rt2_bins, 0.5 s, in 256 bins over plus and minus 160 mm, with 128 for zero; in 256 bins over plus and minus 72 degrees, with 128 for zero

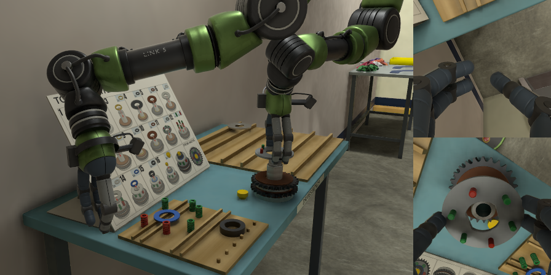R 287 176 111, 0 0 -100, -55 84 0, 79, tips 0 -48 145, 12 49 147, -12 48 147. L 448 582 81, 0 0 -100, -88 47 0, 18, tips 0 18 145, 12 -17 147, -12 -17 147. Base. Camera 14 1018 392, 46 -85 -28, -88 -47 0

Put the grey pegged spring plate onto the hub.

0 126 126 119 128 128 128 125 128 128 128 128 128 128 128 128 128 128 128 128 128 128 128 218 128 128 128 128 128 128 128 128 128 128 128 128
